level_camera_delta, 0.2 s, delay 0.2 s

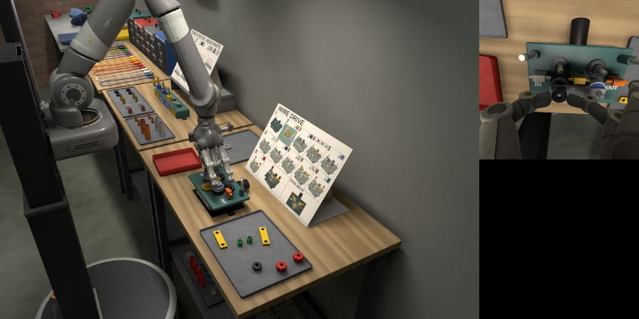R -107 741 1162, 0 100 0, 47 0 -88, 24, tips 0 -25 158, 30 121 160, 0 23 160, -30 119 161. Base. Camera 863, 0 52 85, 100 -1 0

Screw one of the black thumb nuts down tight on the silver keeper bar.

R500500500500405500500t500500500i500504497m500500500r500505496 B500500500
